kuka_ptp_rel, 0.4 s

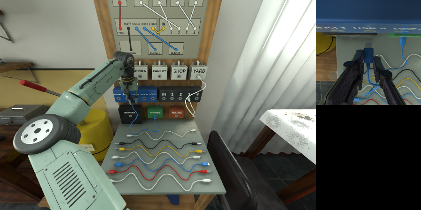R joints -59 107 71 81 -98 -98 -27, 803 150 255, 24 0 -97, 1 -100 0, 17. Torso joints 607. Base. Head 0 33. Camera 245 0 578, 84 0 -54, 0 -100 0

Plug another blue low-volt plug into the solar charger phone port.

PTP_REL {A1 1.93, A2 -0.20, A3 0.70, A4 -2.56, A5 0.86, A6 0.08, A7 1.36}
GRIP(0.0)
